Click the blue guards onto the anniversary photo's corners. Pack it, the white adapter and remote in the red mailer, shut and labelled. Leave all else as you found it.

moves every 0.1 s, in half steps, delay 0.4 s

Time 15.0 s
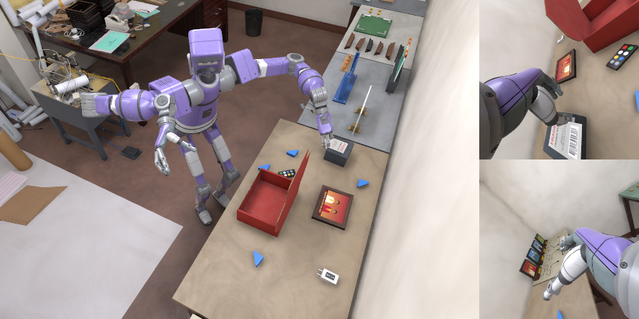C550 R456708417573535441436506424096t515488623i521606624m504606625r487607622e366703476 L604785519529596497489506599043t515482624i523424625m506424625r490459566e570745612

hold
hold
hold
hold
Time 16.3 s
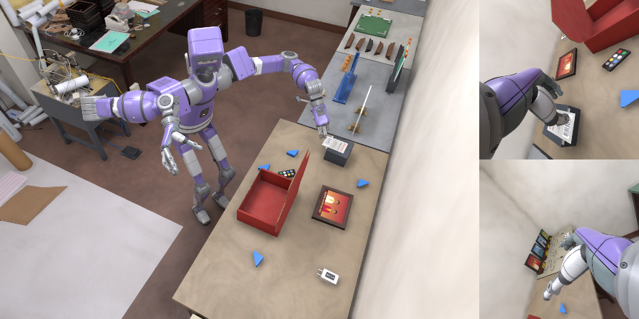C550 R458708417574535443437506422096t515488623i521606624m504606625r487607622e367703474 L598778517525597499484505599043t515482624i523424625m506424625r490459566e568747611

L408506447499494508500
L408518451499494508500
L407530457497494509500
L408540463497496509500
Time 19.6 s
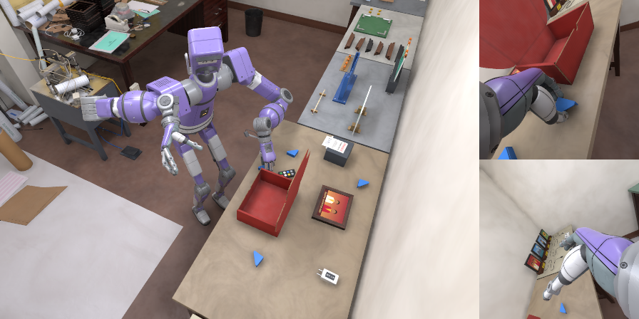C550 R458708417574535443437506422096t515488623i521606624m504606625r487607622e367703474 L534816493500600500466500594031t515477624i523431625m506431625r490459566e559782582

Lt501489498m500501499r500500497
L500498500t501489498i500504499m500504499
L500482500t501492498i499505499m500506498r500500497
L500466500r500500497
L500458500
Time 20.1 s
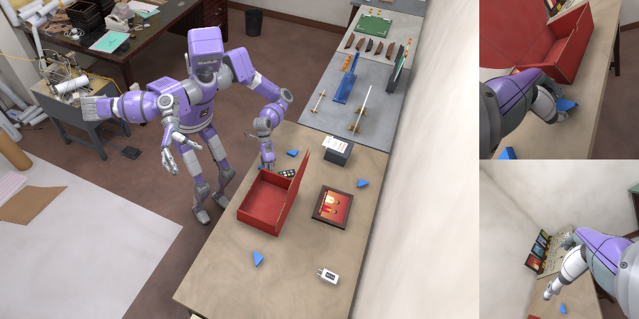C550 R458708417574535443437506422096t515488623i521606624m504606625r487607622e367703474 L534815493500600500466500594028t515476624i524432625m506432625r490459564e559782582

L500462500m500504499r500500497e512484488
L500478500
hold
L500500500t500491499r500499498
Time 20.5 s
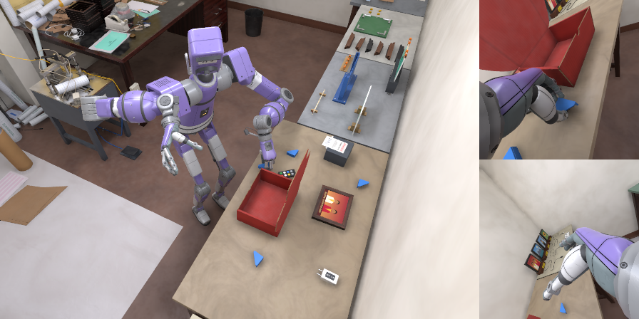C550 R458708417574535443437506422096t515488623i521606624m504606625r487607622e367703474 L535810493500600500466500594028t516476624i524433625m506433625r490459561e561781581

hold
hold
Lr500499498
L502498500
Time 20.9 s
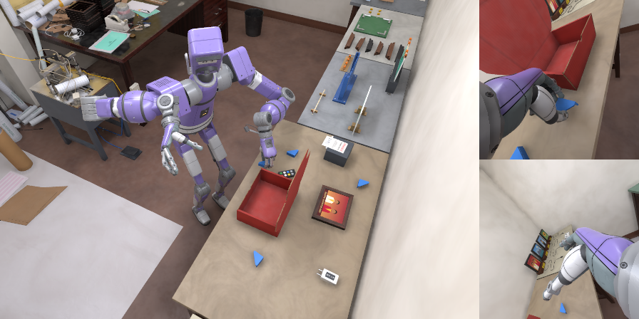C550 R458708417574535443437506422096t515488623i521606624m504606625r487607622e367703474 L535807493500600500466500594028t515476624i524433625m506433625r490459558e562779580

L509480494498500500500
L523460490498500498500
L541440489498500498500
L555430491496500499500
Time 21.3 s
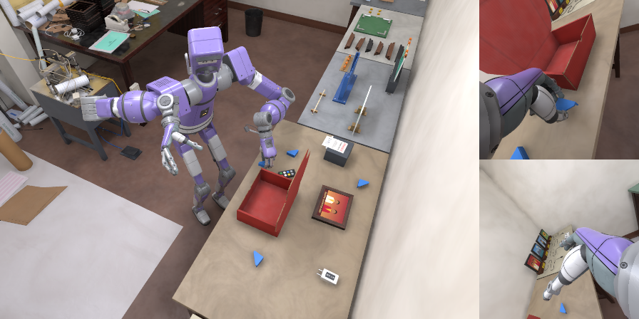C550 R458708417574535443437506422096t515488623i521606624m504606625r487607622e367703474 L535807493500600500466500594028t515476625i524433625m506433625r490458556e562779580

L566422495495500497500
L569418500495502497500
L566420509498510498500
L565420513500516498500
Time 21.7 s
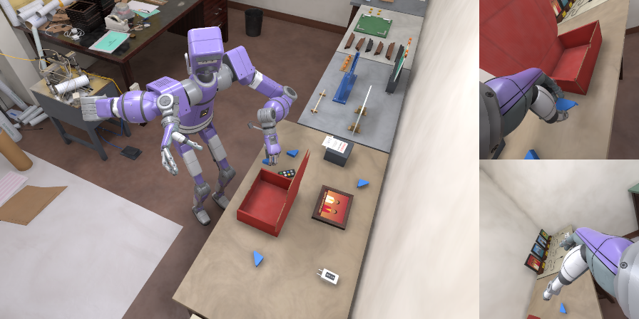C550 R458708416574535443437506422096t515488623i521606624m504606625r487607622e367703474 L542796491501600498466502594028t515476625i524433625m506433625r490458556e565774579

L568418519500522498500
L567422523500528498500
L568422529500530498500
L569424533502532498500
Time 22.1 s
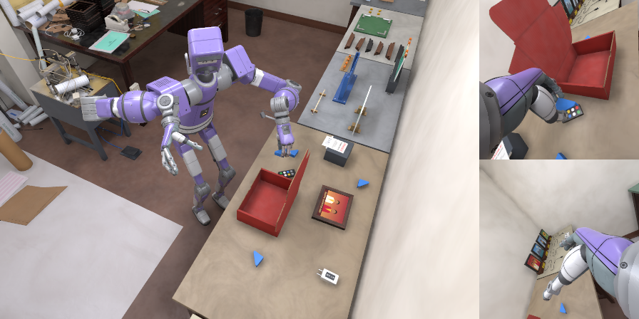C550 R458708416574535443437506422096t515488623i521606624m504606625r487607622e367703474 L556779492502600496472504596028t515476625i524433625m506433625r490458556e570763582

L570430539502534498500
L570436543502538498500
L571452549502542498500
L565470550502544498500
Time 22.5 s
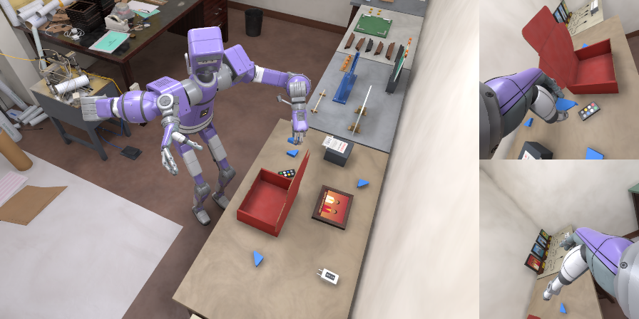C550 R458708417574535443437506422096t515488623i521606624m504606625r487607622e367703474 L570764497503600496492504600028t515476625i524433625m506433625r490458556e573754587

L554492542502540498500
L535510528502530498500
L516512513502516498500
hold
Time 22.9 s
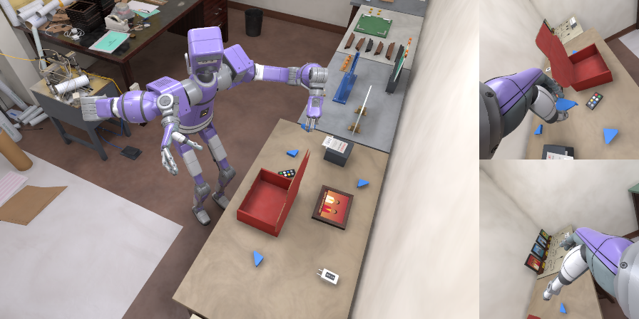C550 R458708417574535443437506422096t515488623i521606624m504606625r487607622e367703474 L585753508503600495525504597028t515476625i524433625m506433625r490458556e574749589

hold
hold
B501500499
B506502491
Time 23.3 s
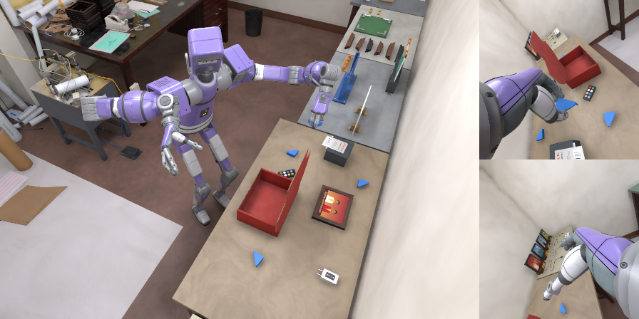C550 R458708417574535443437506422096t515488623i521606624m504606625r487607622e367703474 L589755511503600496535503594028t515476625i524433625m506433625r490458556e574749589

B517505477
B529508461
B540510446
B548511435
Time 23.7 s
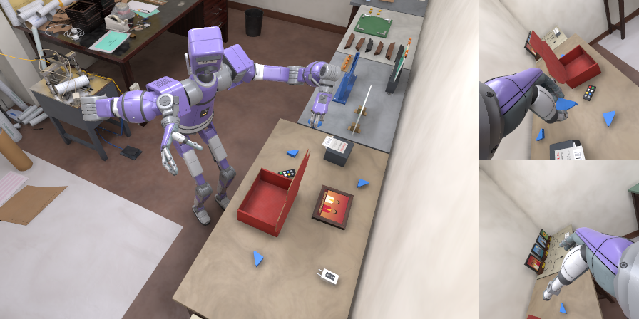C550 R457708416574535442437506423096t515488623i521606624m504606625r487607622e367703474 L588754509503600496535503594028t515476625i524433625m506433625r490458556e575749588

B553511428
B554512427
B553512428
B547511436
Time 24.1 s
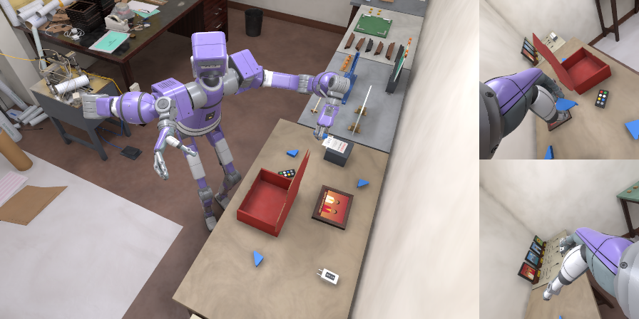C550 R450708407565535432426506433096t515488623i521606624m504606625r487607622e367703477 L592755481503600495548503588028t515476625i524433625m506433625r490458556e590749560

B540509445
Lt502491498r500499500 B530507459
B518504475
hold
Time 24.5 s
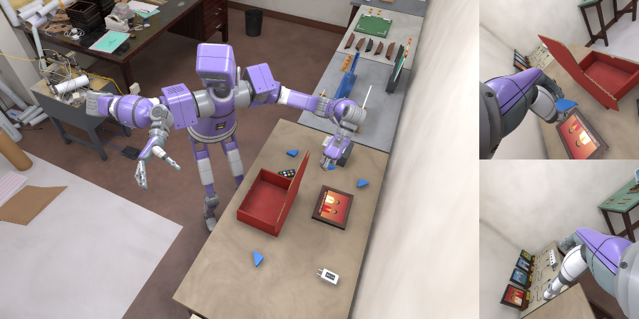C550 R435708395548535420413506450096t515488623i521606624m504606625r487607622e369704482 L590755436501600495566502575028t515476625i524433625m506433625r490458556e604749518

hold
hold
hold
hold
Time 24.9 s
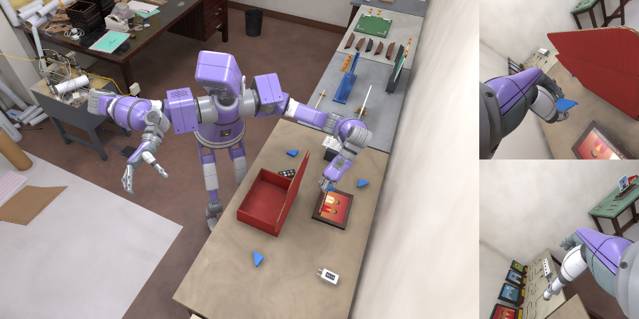C550 R429708392543535417410506456096t515488623i521606624m504606625r487607622e370703483 L587755423501600495571502571027t516476625i524433625m506433625r490457556e607749500

Lt499491498
hold
hold
hold
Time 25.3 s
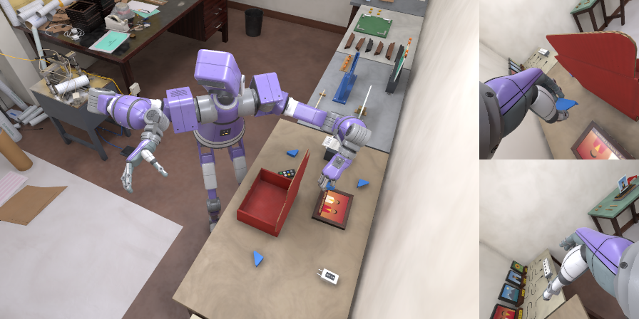C550 R429708393543535417410506456096t515488623i521606624m504606625r487607622e370703484 L587755424501600495571503571027t516476624i524433625m506433625r490457556e606749501

hold
L509522505500512500500
L515546507502524500500
L518574509502530500500
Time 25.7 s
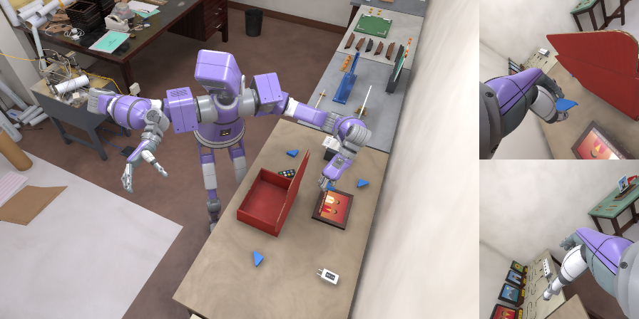C550 R429708393543535417410506456096t515488623i521606624m504606625r487607622e370703483 L587755424501600495571503571027t515475624i524433625m506433625r490457556e606749501

L513590506502534500500
L507602503502534500500
L498608500504532501500
L491606497504528501500
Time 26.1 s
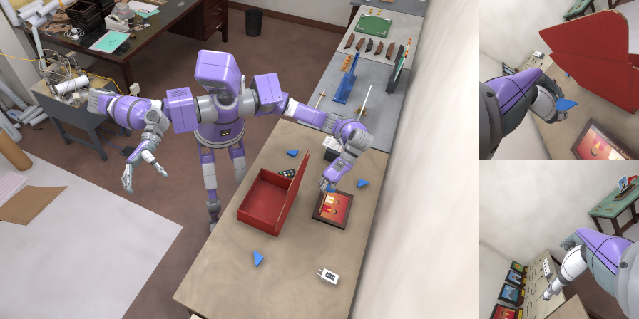C550 R429708393543535417410506456096t515488623i521606624m504606625r487607622e370703483 L589763425501600496579502561027t515475624i524433625m506433625r490457556e606751502

L487604496502524500500
L485602494502518500500
L487594496
L491576497
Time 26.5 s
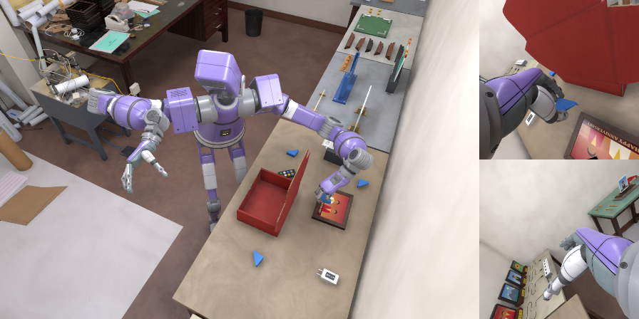C550 R429708393543535417410506456096t515488623i521606624m504606625r487607622e370703483 L589784425499600498591502542027t515475624i524433625m506433625r490457556e604759501

L493554497500500500500
L498526498
hold
L500498500500500500500
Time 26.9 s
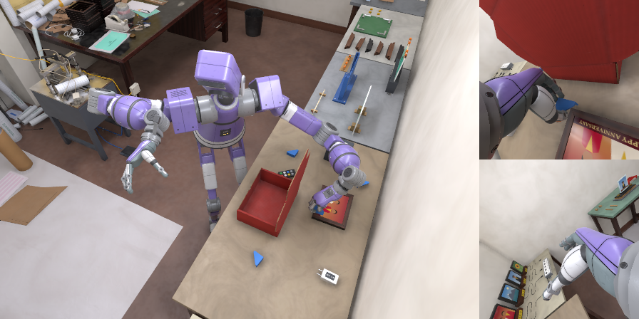C550 R429708393543535417410506456096t515488623i521606624m504606625r487607622e370703483 L587803425499600499594501534027t515475624i524433625m506433625r490457556e600766501

hold
hold
L500500500
hold
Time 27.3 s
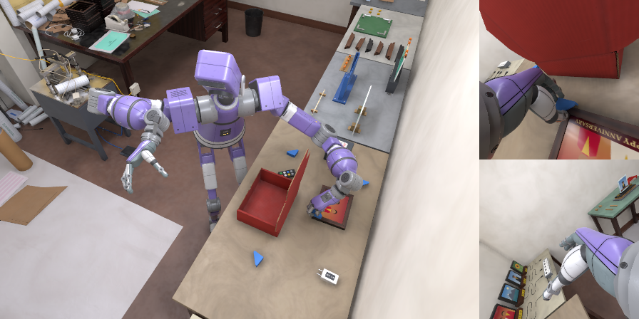C550 R429708393543535417410506456096t515488623i521606624m504606625r487607622e370703483 L586807424499600499594502534027t515475624i524433625m506433625r490457556e600768501

hold
L500516500
L500530500t502491498
L500536500498498500500e499506504
L502530500498498500500
L505522503
L504512501t500493499i499503500m500503499
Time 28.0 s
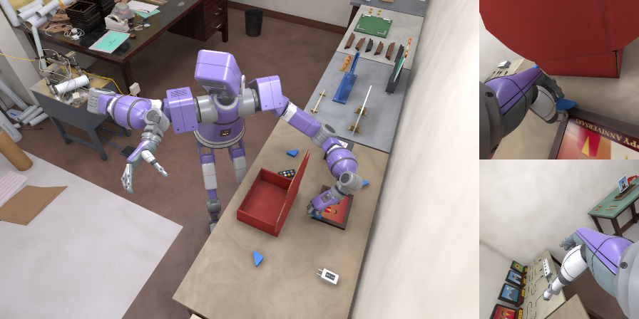C550 R429708393543535417410506456096t515488623i521606624m504606625r487607622e370703483 L586810424499600499594502534027t515475624i524433625m506433625r490457556e599769501

L504504501t500498500i500501500m500501500
Lt500501500i500499500m500499500
Lt500502500m500499500
L502502500t500502500i500498500m500498500
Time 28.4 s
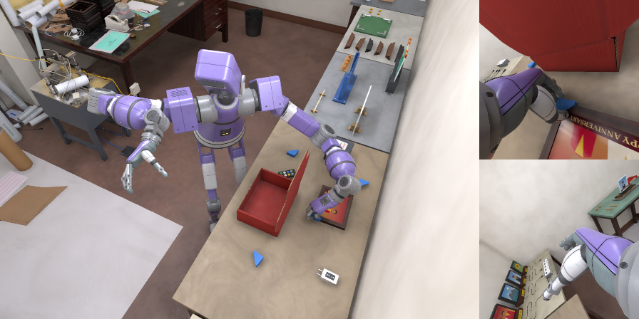C550 R429708393543535417410506456096t515488623i521606624m504606625r487607622e370703483 L587814425498600498594502535028t516475624i524432626m506433625r490457556e599769502

Lt500503500i500498500m500498500
Lt500506500i500495500m500494500r500501502
Lt499507500i500495499r500501505
Lt499506500i500497500r500501505
